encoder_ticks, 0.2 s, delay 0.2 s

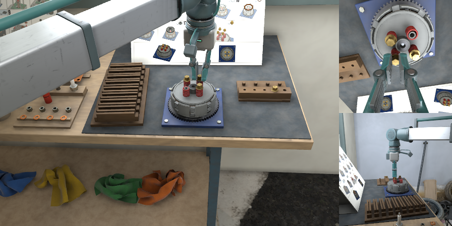R joints 40 90 178 178 0 -90 151, 677 -523 104, 0 0 -100, 18 98 0, 11. Torso joints 640. Base. Camera -12 -528 581, 74 10 -66, 9 -99 -5
2501,3075,178,178,2047,1019,3763,11,640,0,0,2048

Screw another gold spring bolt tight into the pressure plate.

2500,3075,179,179,2048,1018,3855,26,640,0,0,2048
